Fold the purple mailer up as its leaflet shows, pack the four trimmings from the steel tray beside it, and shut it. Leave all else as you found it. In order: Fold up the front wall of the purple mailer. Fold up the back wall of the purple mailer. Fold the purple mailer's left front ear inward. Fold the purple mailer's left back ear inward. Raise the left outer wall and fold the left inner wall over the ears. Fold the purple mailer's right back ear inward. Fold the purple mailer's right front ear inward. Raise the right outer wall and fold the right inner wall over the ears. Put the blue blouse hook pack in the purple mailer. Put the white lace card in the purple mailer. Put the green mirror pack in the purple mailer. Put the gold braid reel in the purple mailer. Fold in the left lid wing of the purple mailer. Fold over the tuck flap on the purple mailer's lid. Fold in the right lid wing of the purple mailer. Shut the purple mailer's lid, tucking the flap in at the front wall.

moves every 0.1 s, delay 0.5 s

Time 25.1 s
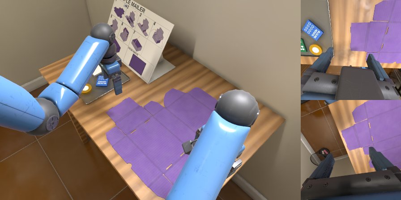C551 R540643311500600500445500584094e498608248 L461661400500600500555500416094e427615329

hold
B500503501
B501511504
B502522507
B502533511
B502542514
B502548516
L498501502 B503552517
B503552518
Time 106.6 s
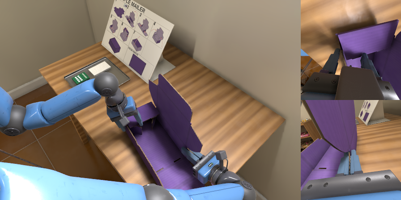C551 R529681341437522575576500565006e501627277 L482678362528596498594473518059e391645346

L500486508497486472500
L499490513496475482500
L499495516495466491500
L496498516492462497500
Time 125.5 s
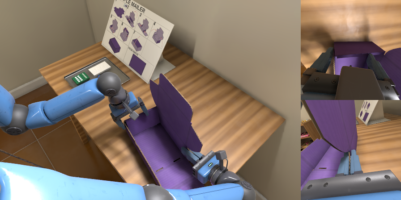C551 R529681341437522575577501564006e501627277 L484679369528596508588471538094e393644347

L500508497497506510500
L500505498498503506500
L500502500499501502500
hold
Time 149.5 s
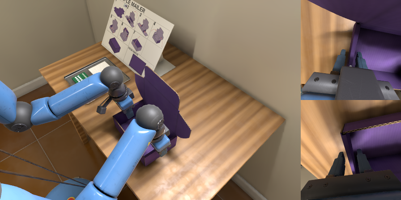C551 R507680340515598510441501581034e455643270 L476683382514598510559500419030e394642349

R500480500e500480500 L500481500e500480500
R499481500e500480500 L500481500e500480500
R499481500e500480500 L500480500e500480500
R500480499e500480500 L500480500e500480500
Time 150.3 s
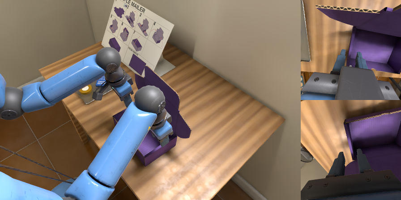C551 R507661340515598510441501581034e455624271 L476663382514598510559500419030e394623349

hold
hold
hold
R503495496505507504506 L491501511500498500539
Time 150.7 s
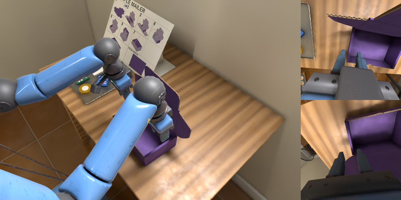C551 R507654340515598510441501581034e454617270 L476657382514598510559500419030e394616349

R506490492510515508500 L480504523499495500500
R508486490513521512500 L471509535499492501500
R511483490515525515500 L465513546498488501500
R512482491515526517500 L465517551497484502500
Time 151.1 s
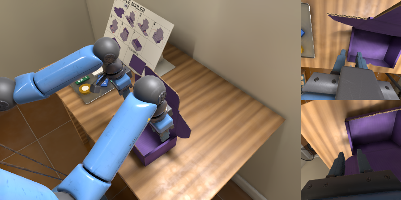C551 R507654340515598510441501581034e454617270 L476657382514598510559500419030e394616349

R512482493515525519500 L466521552497480502500
R512483496515524520500 L468525552496475503500
R512483498514523522500 L469528551495472503500
R512483500513521524500 L472529549496470503500
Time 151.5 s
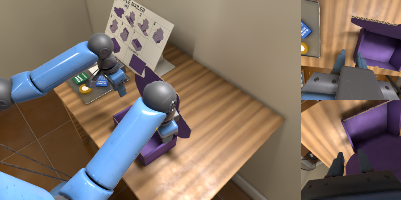C551 R510649336505597523465480591040e455617268 L466660394512599510566499425042e389617350

R511483503513519526500 L475529544496469503500
R509484506512517529500 L482524535496474503500
R509485508511514531500 L488517524497482502500
R510486511509510532500 L494508512499490501500
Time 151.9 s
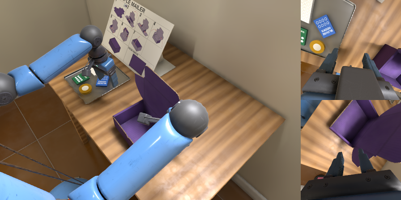C551 R516640333488586549517453587040e458617267 L449672420506600506590497457069e392616358

R510487513508507533500 L499502503
R509488514506505534500
R508489514504503533500
R506491513503502527500
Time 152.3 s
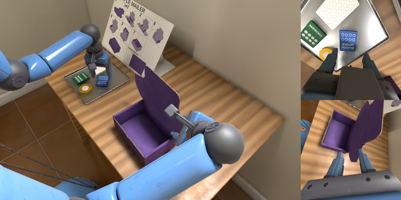C551 R521633336469566569559456568040e466616268 L440682435501600500600499494069e396612369

R504494510502501519500
R502497506501500510500
hold
hold
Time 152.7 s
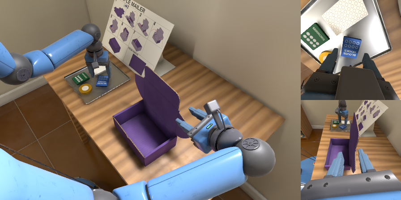C551 R525629341450541577578483560040e480611271 L440683436500600500600500497069e396612370

hold
hold
L499510501
L499520502
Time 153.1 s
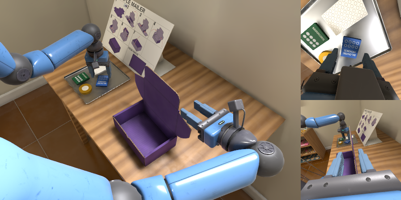C551 R526626345443525578581501559040e484609273 L440683436500600500600500497069e396612370

L499523501
L500520500500500500497
L500512500
hold
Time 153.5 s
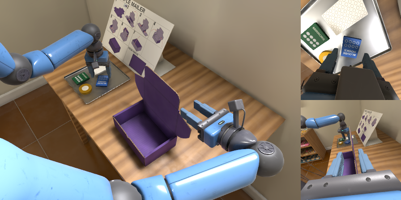C551 R526626345443526578581501559040e484609273 L440683436500600500600500497069e396612370

L500499500500500500497
hold
L500500500500500500497
hold
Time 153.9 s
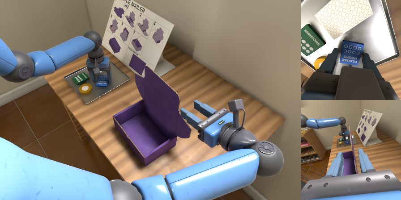C551 R526626345443526578581501559040e484610273 L440693436500600500600500497069e398611373

L500499500500500500497
L500499500
L500500499500500500497
hold
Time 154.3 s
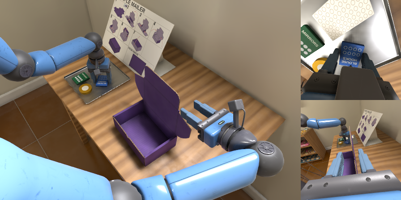C551 R526626345443526578581501559040e484610273 L440693436500600500600500497060e398611373

L500500500500500500497
hold
hold
L499498500
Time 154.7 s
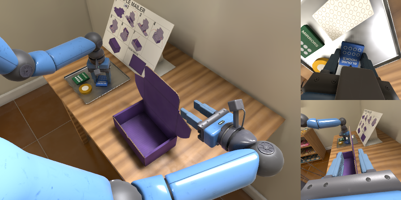C551 R526626345443526578581501559040e484609273 L440693437500600500600500497054e398611373

L500488499
L502477497500501500500
L505471491500504500500
L510469483500509500500
L517473471500519500500
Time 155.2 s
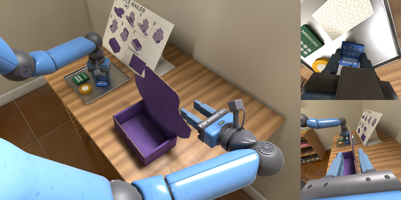C551 R526626345443526578581501559040e484610273 L440692436500600500600500497053e398611373

L522478460500528500500
L525483455499531500500
L527487454499532500500
L529489451500531500500
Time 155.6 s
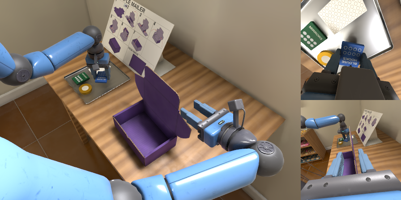C551 R526626345443526578581501559040e484609273 L442681432500600500599500490053e396613368

L530491448500528500500
L532494446499521500500
L534498446499514500500
L536499448499508500500
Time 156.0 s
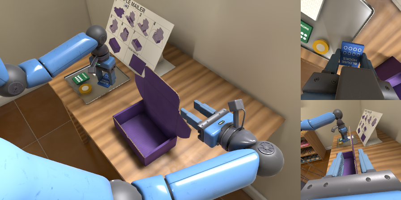C551 R526626345443526578581501559040e484609273 L455672411500600500581500442053e395615359

L537500448499504500500
L538501449
L539501450500501499500
L539501453500501499500
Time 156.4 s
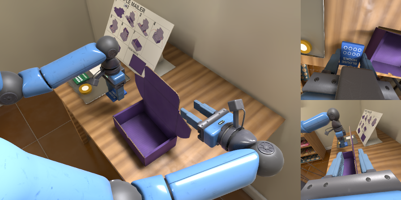C551 R526626345443526578581501559040e484609273 L467670390500600500563500422053e397615353

L536501457499501500500
L529501467
L519501478
L510501489
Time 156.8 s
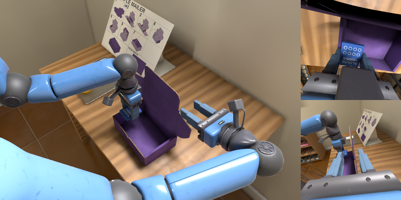C551 R526626345443526578581501559040e484609273 L484670368500600501559501419053e406613350

hold
hold
hold
hold
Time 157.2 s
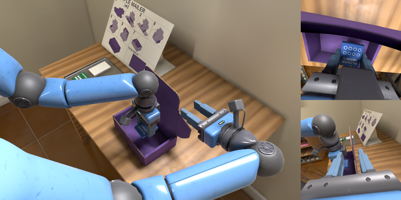C551 R526627345443526578581501559040e484610273 L497671352499600500558500419053e417609346

hold
L500509500
L500520500
L500525500
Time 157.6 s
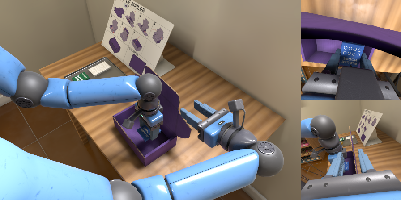C551 R526626345443526578581501559040e484610273 L497671352500600500558500419053e418609346

L500526500
L500527500
L500527500
L500524500
L499519500500500499507
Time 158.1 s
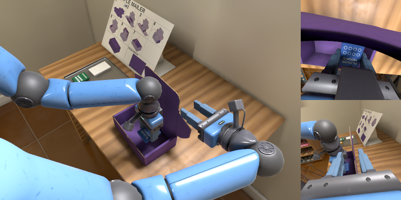C551 R526626345443526578581501559040e484610273 L497677352500600500558500419053e419608346

L500510500
hold
hold
L499498500
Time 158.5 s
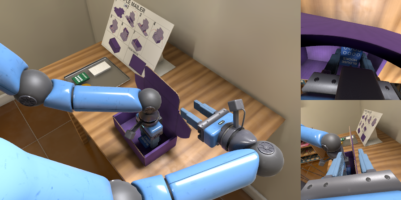C551 R526626345443526578581501559040e484610273 L497689352499600500558500419053e422607347

L499487500
L500474500
L499461501
L496454503500500501513
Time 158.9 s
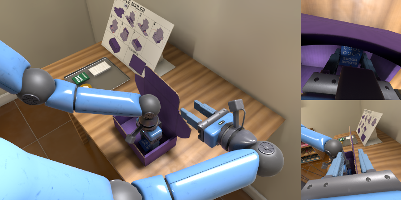C551 R526626345443526578581501559040e484609273 L497693352500600500558500419060e423606347

L491463511
L484477521
L473488533
L463494544
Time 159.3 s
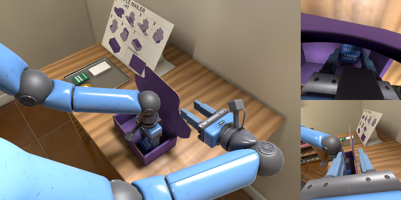C551 R526626345443526578581501559040e484609273 L497685352501600500558499419060e418608346

L459498549
L459499551501500500500
L460499552
L462499552
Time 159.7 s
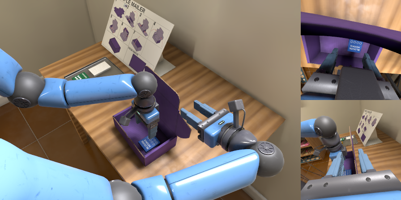C551 R526626345443525578581501559040e484609273 L492671359500600500558500419073e411612349

L464501554
L466503555500499501500
L467506556
L468508557501499500500
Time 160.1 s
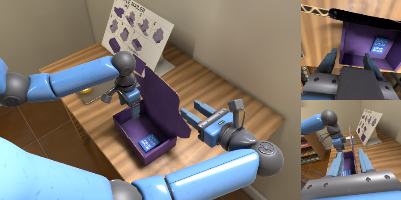C551 R526626345443526578581501559040e484609273 L474670381500600500558500419073e398615352

L469510557501498500500
L471511558
L473513559501498500500
L475515558501497500500
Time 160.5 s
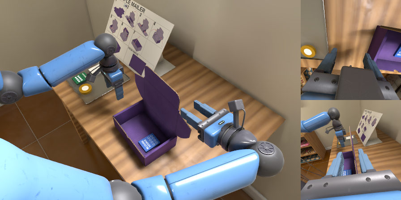C551 R526626345443526578581501559040e484609273 L457671408500600499559499419073e395615357

L477516556
L480515552501498501500
L485511541
L490507527501499500500
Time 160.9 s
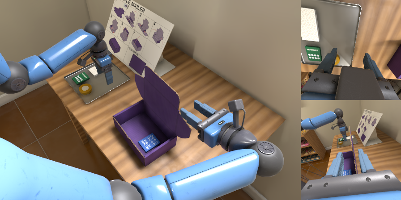C551 R526626345443526578581501559040e484610273 L445675430501600499561499421073e397612369

L495503513
hold
L500500500
hold
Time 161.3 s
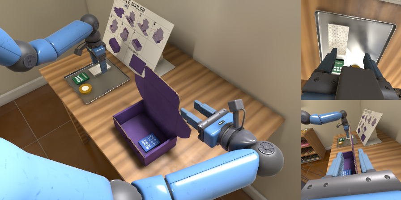C551 R526626345443526578581501559040e484610273 L435682455500600499564499423073e400604386

L500502500
L500510501500499500500
L499518502500498500500
L499521502
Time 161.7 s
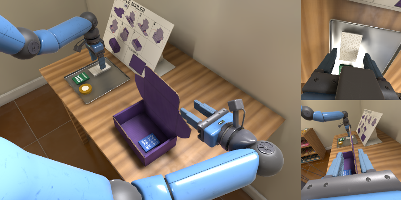C551 R526626345443526578581501559040e484610273 L433683458500600500564500423073e400603389

L499520500500499500497
L500512500500500500496
hold
hold
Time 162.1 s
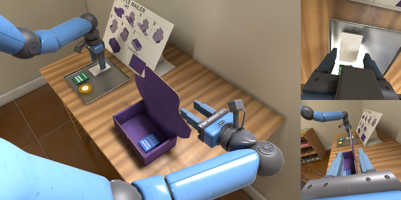C551 R526626345443526578581501559040e484610273 L433688459500600500565500424073e401601391

hold
L499500500500500500497
hold
L500499500500500500497
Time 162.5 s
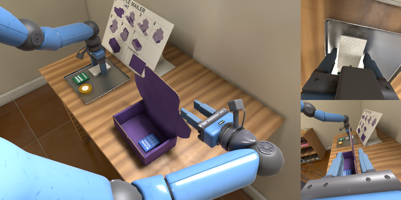C551 R526626345443526578581501559040e484609273 L433693459500600500565500424073e403598395

hold
L500500499500500500497
hold
L500500500500500500497
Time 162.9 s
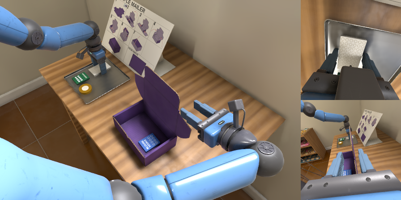C551 R526626345443526578581501559040e484609273 L433693459500600500565500424066e403598395

hold
hold
L500498500
L500488499
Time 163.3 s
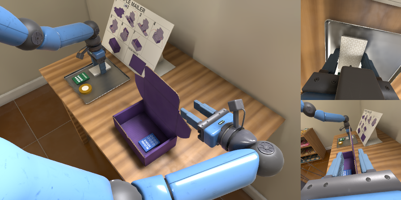C551 R526626345443526578581501559040e484609273 L433693459500600500565500424060e403598394

L501478497
L505472491
L509470481
L516473466500501500500
